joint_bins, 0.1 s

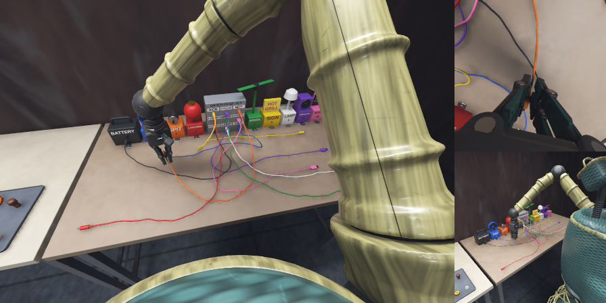R joints 133 3 43 105 -47 -46 51, 661 108 81, 3 2 -100, -26 97 1, 11. Torso joints 557. Base. Head -13 44. Camera 131 -19 589, 70 -16 -70, -22 -98 0

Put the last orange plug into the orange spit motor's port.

127 126 124 123 132 127 135 13 128 128 128 128 128 128
